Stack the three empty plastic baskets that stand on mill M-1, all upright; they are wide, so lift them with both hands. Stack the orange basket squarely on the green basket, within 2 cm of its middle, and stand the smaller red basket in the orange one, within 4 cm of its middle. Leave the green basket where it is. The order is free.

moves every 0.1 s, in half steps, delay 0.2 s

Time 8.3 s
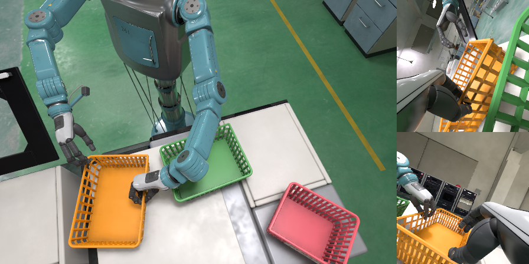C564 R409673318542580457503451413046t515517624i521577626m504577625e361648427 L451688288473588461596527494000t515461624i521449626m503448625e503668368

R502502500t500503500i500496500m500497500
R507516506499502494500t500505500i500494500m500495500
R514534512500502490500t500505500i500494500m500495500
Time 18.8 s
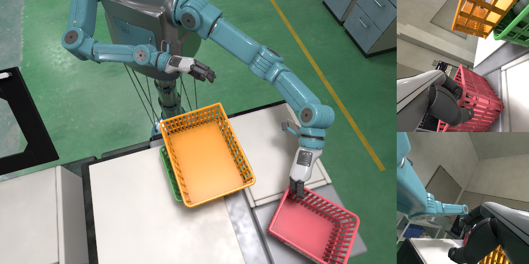C564 R501668384576563484550428452046t515516624i522577625m505577625e384665424 L568684292521588457550528582010t515469624i521443626m504444625e552666397

L498502501t500496500m500503500
L495502511500498500500t500495499i500504499m500502499
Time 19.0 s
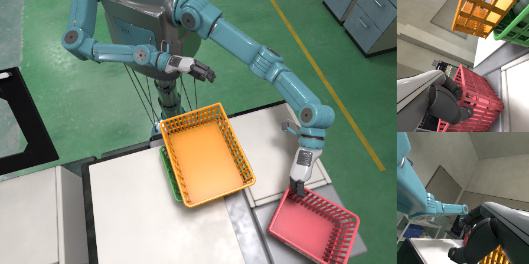C564 R501668384576563484550428452046t515516624i522577625m505577625e384665424 L568684292521588457550528582005t515466624i521446626m504447625e552666397

L492502525500496500500t502484494i499512495m500506497
L489502538500494500500t503473488i498519490m501510494
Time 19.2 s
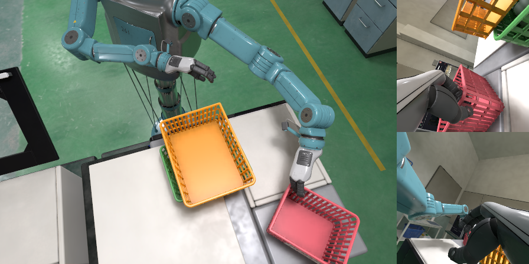C564 R501668384576563484550428452046t515516624i522577625m505577625e384665424 L568684292521588457550528582002t515465625i521449626m504448626e552666397

L486500548500490500500t504471486i498521489m501511494
L484500558500486500500t504470486i497521489m501512494
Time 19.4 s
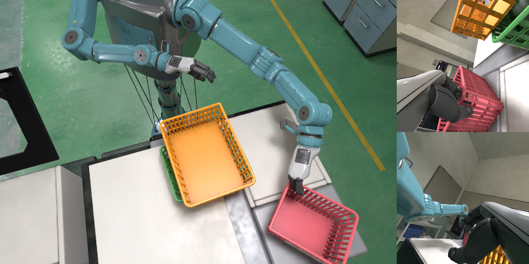C564 R501668384576563484550428452046t515516624i522577625m505577625e384665424 L567684295522588457549528582000t515464624i521450626m504448626e553669399

L482500566502484500500t504471486
L481500569502484500500
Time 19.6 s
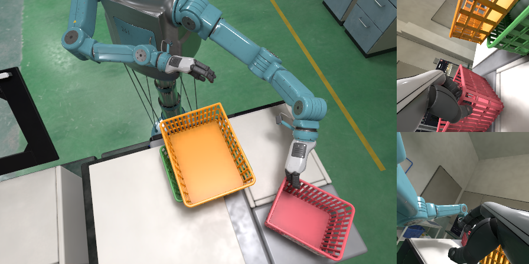C564 R501668384576564484550428452046t515516624i522577625m505577625e384665424 L566684300523588458547528584000t515463624i521450625m505449625e553674403

L480500567500486500500m497512493
L481500559500488500500
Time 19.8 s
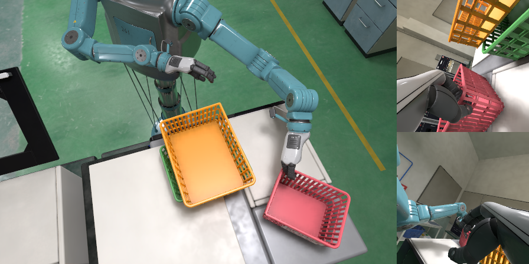C564 R501668384576564484550428452046t515516624i522577625m505577625e384665424 L564684307525588459542528587000t516463624i522451625m508449625e553680408

L483500552502490500500e498524534
L486500542502492500500
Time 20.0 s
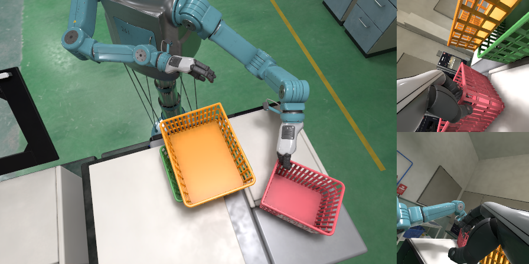C564 R501668384576563484550428452046t515516624i522577625m505577625e384665424 L562684314528588461537528589000t516463624i522451625m509449625e553686413

L490500531500494500500
L494502517500496500500
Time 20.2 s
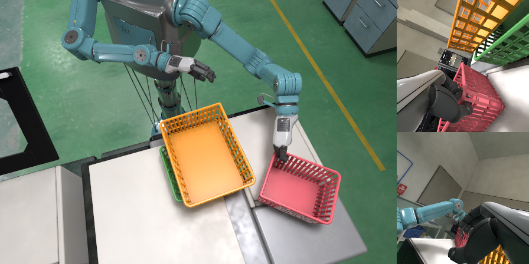C564 R501668384576563484550428452046t515516624i522577625m505577625e384665424 L560684320529588462533528590000t516463624i522451625m509449625e552689417

hold
Lt505470486i497519490m496513492
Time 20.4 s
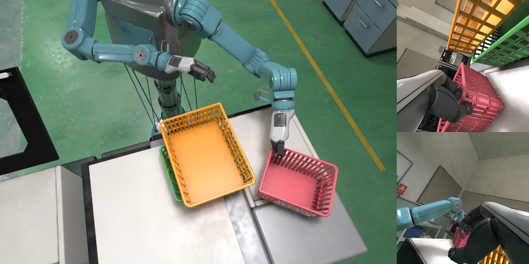C564 R501668384576563484550428452046t515516624i522577625m505577625e384665424 L559684323530588463531528591000t516463624i522451625m509449625e552691419

hold
L500500500t504477490i498515493m496510494
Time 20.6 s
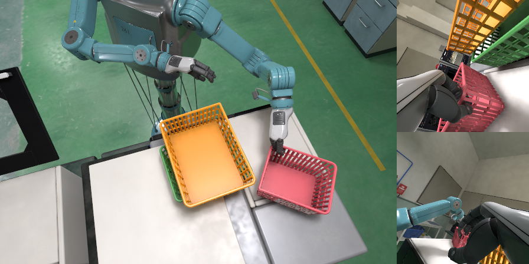C564 R501668384576564484550428452046t515516624i522577625m505577625e384665424 L559684324531588463530528591000t516463624i522451625m509449625e552691420

L500498500t501492497i500505498m498504498
Lt500501500i501500500m501499500
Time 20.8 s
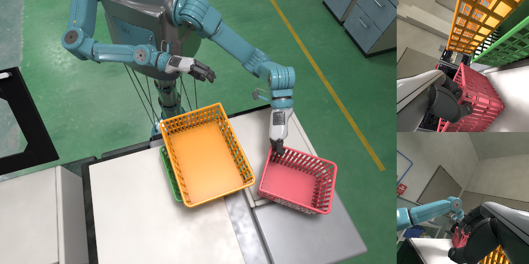C564 R501668384576563484550428452046t515516624i522577625m505577625e384665424 L559684324531588463530528591000t516463624i521451625m509449625e552691420

L500496500t501501500i502499500m503499500
L500494500t500501500i501499500m501498500
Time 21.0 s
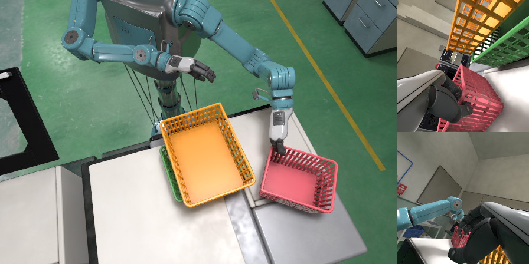C564 R501668384576563484550428452046t515516624i522577625m505577625e384665424 L559684324531588463530528591000t515463624i520450625m505449625e552691419

L500494500t500502500i501498500m501498500
L500494500t500505500i501489501m501492500
